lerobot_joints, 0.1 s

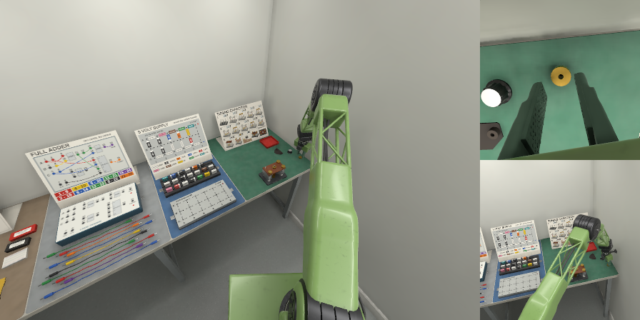R joints 15 65 81 -12 27 47, 998 -277 33, 11 -13 -99, -78 -62 -1, 34. Torso joints 816. Base. Head -1 44. Camera 22 193 919, 73 -1 -69, -2 -100 0
{"j1.pos": 15.1, "j2.pos": 65.0, "j3.pos": 80.5, "j4.pos": -12.4, "j5.pos": 26.9, "j6.pos": 47.2, "grip.pos": 33, "t1.pos": 815.6, "forward.pos": 0.0, "left.pos": 0.0, "turn_left.pos": 0.0, "pan.pos": -1.2, "tilt.pos": 43.5}

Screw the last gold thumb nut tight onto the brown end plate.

{"j1.pos": 15.2, "j2.pos": 66.2, "j3.pos": 79.8, "j4.pos": -12.6, "j5.pos": 26.3, "j6.pos": 47.3, "grip.pos": 33, "t1.pos": 815.6, "forward.pos": 0.0, "left.pos": 0.0, "turn_left.pos": 0.0, "pan.pos": -1.3, "tilt.pos": 43.6}
